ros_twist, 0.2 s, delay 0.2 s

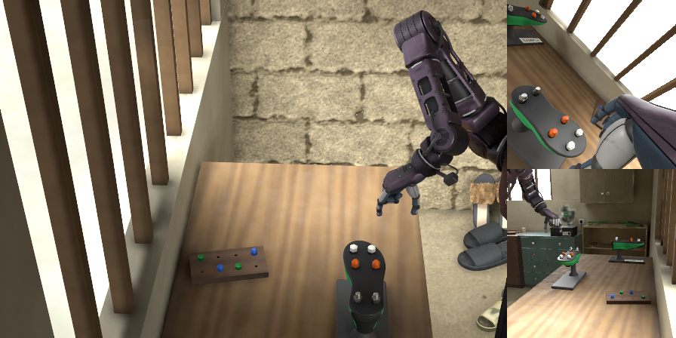R 393 -121 290, 1 0 -100, 84 -54 0, 41, tips 12 2 104, 13 76 105, 6 37 62, -8 34 55, -18 33 50. Base. Camera 1427 904 1451, -44 -68 -59, -83 56 -3

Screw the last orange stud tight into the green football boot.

twist: {linear: {x: -0.001, y: 0.000, z: 0.004}, angular: {x: 0.00, y: 0.00, z: 0.00}}
gripper: {position: 0.041}
thumb: {thumb_x: 0.000, thumb_y: 0.000, thumb_z: 0.000}
index: {index_x: 0.000, index_y: 0.000, index_z: 0.000}
middle: {middle_x: 0.000, middle_y: 0.000, middle_z: 0.000}
ring: {ring_x: 0.000, ring_y: 0.000, ring_z: 0.000}
little: {little_x: 0.000, little_y: 0.000, little_z: 0.000}
cmd_vel: {linear: {x: 0.000, y: 0.000}, angular: {z: 0.00}}
